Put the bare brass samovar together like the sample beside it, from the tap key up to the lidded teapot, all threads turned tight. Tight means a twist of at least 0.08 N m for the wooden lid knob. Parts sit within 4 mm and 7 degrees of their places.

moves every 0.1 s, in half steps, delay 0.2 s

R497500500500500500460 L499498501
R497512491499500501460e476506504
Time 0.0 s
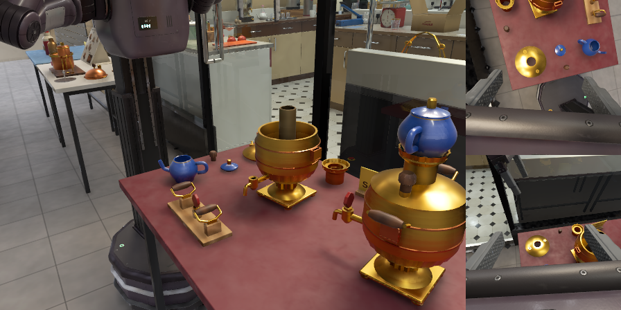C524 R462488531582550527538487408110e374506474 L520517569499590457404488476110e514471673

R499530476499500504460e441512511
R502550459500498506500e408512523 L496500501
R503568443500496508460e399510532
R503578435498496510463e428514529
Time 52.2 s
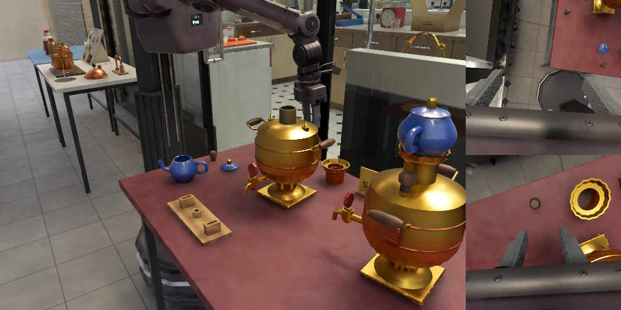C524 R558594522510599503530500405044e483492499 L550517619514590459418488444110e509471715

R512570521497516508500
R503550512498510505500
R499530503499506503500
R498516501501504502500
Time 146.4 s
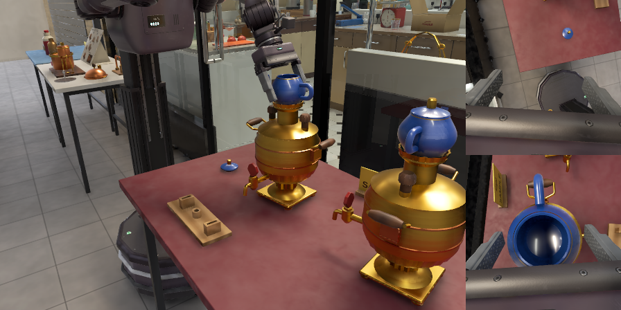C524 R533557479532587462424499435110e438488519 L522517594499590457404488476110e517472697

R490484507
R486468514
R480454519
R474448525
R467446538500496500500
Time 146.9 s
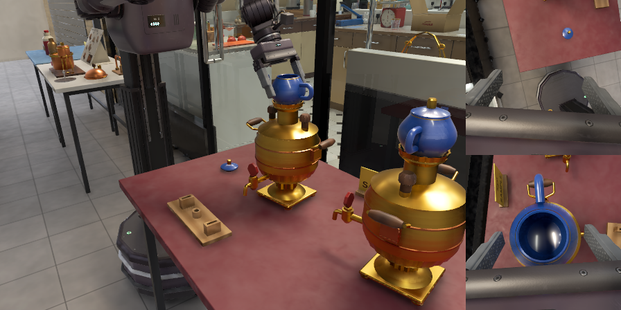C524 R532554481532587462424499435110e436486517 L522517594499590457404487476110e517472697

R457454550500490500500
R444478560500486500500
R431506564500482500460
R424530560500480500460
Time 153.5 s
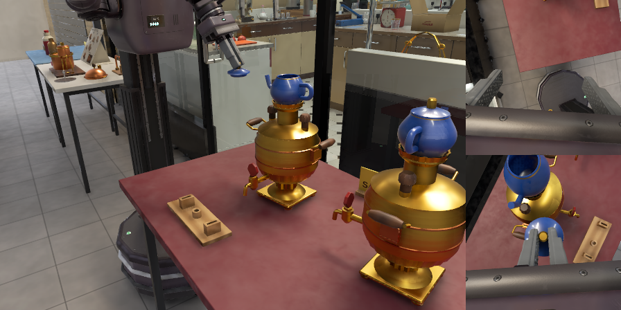C524 R504537489544587477452501412012e399475500 L522517594499590457404488476110e517472697

R595494475
R577508482
R551518487
R524516491
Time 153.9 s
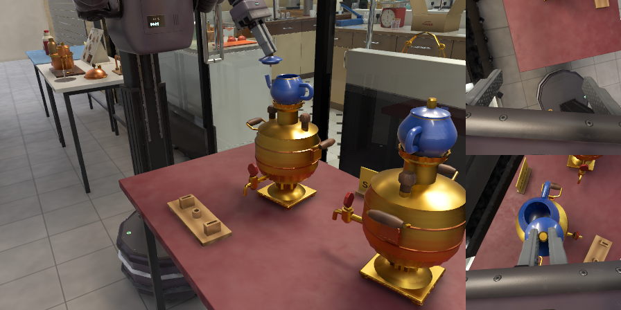C524 R525531482544587476452500412012e420472510 L522517594499590457404488475110e517472697

R507512496
hold
hold
hold
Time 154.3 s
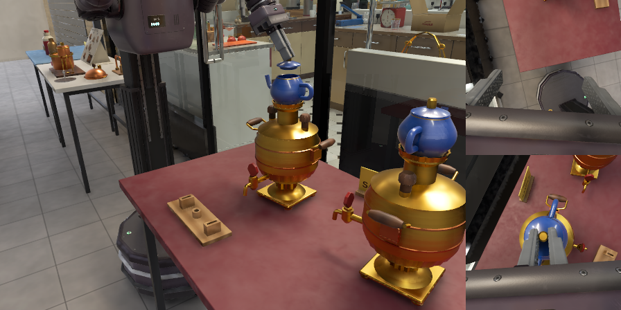C524 R533534480544586476452500413012e429475514 L522517594499590457404488476110e517472697

R496506501
R494512500501500499500
R494512500
R494510500
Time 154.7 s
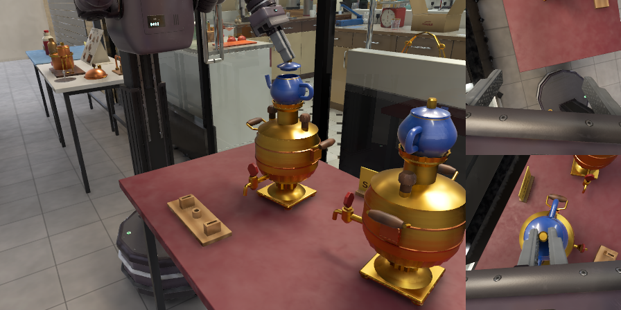C524 R533535481544586475452500412012e429476514 L522517594499590457404488476110e517472697

R496514501
R496516501
R496512501
R497508500499500499500
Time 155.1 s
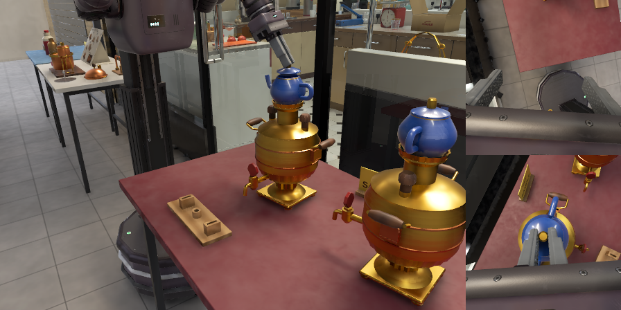C524 R533538480545586476452501413012e428477513 L522517594499590457404488476110e517472697

R497504500
hold
R496500501
hold
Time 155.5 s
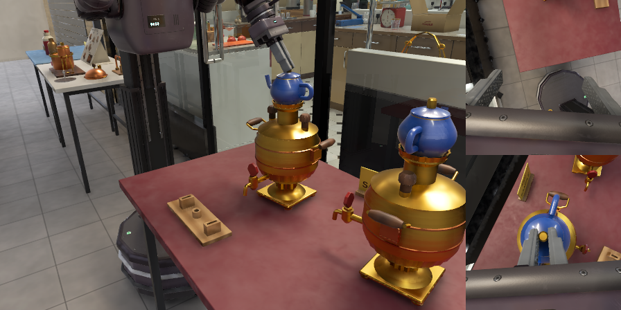C524 R533541480545586476452501412012e428478512 L522517594499590457404488476110e517472697

hold
R496500501500500500518
hold
R496498501
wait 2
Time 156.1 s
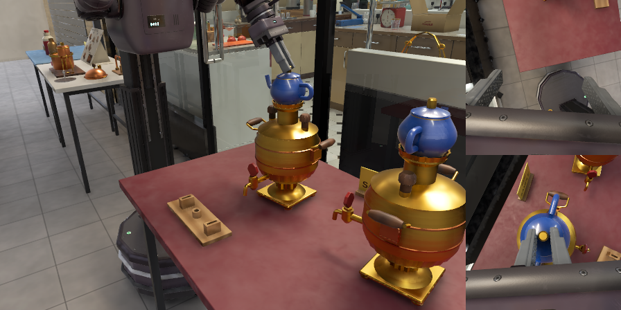C524 R533541481545586476452500412025e428478512 L522517594499590457404488476110e517472697

hold
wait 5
R494498500
hold
hold
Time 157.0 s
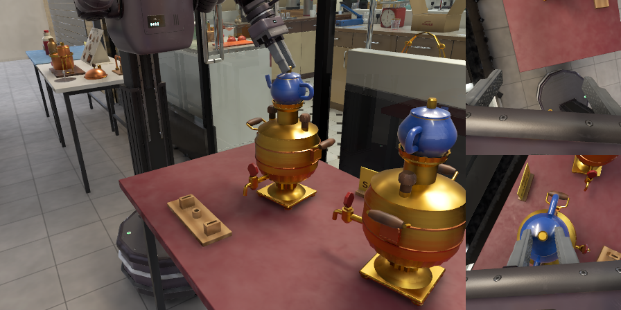C524 R533541480545586476452501412030e428478512 L522517594499590457404488476110e517472697

hold
R489484505
R480470511
R463458519
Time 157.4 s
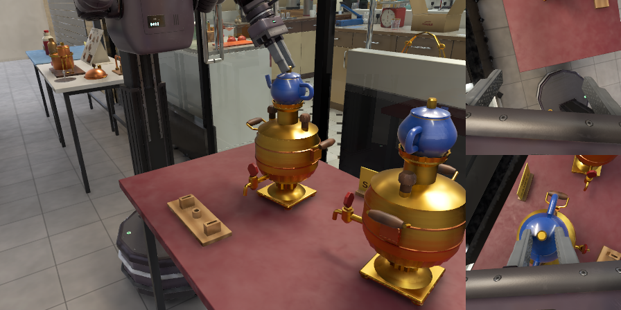C524 R532541480545586476452501412030e428478512 L522517594499590457404488476110e517472697

R442456526499502501500
R420470533499502501500
R405494537499502504540
R400508535499502504540
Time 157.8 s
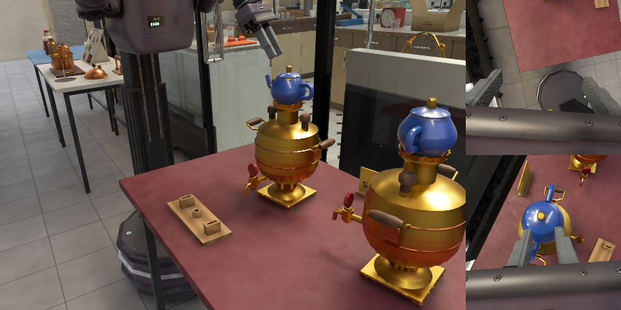C524 R523532485545586474451500413030e420473509 L522517594499590457404487476110e517472697

R405514534499502504540
R420514530499502504540e441500485
R440510524499502501540e459496492
R467506515500500503540
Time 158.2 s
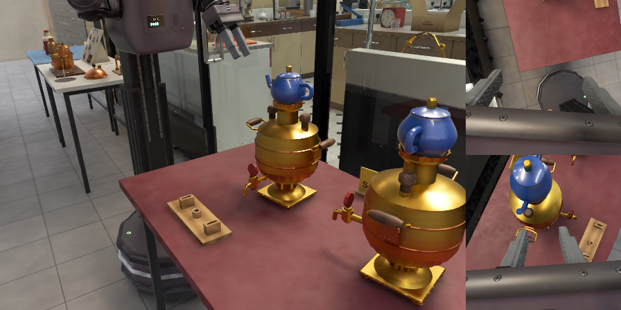C524 R502533493542586472450497414049e402473502 L522517594499590457404487476110e517472697

R489502505501500501540
R497500500
R499498499500500500500
R497498500
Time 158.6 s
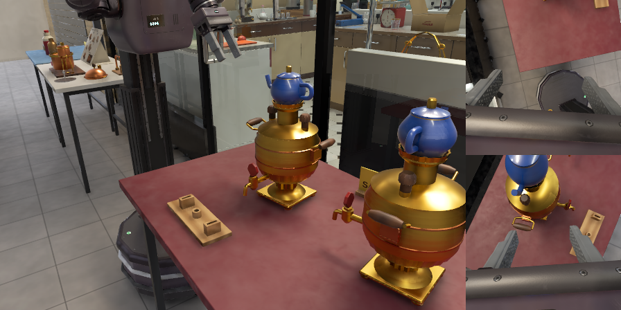C524 R497535495542587472449496414070e396472501 L522517594499590457404487476110e517472697

hold
hold
hold
hold
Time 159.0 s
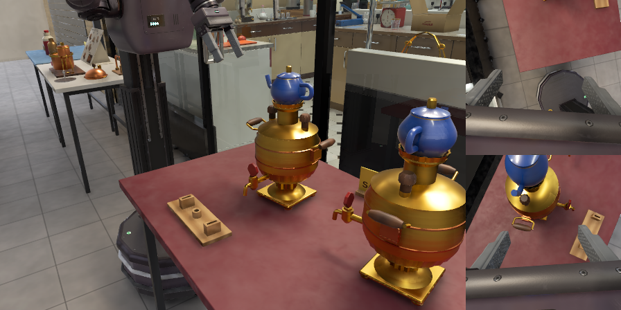C524 R497535495541587472449496414093e396472501 L522517594499590457404488476110e517472697

hold
hold
hold
hold
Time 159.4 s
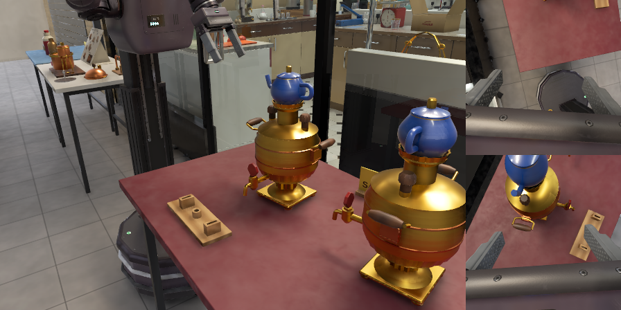C524 R497535495541587472449496414110e396472501 L522517594499590457404488476110e517472697

hold
hold
hold
hold
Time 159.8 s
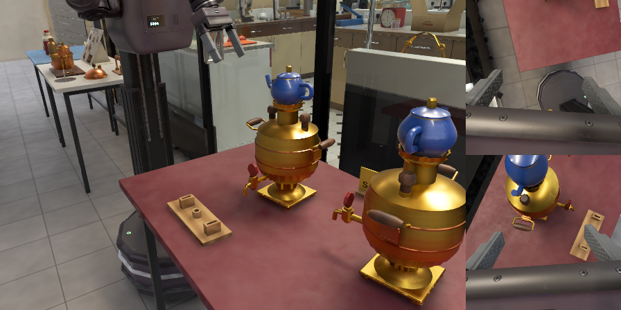C524 R497535495541587472449496414110e396472501 L522517594499590457404488476110e517472697

done
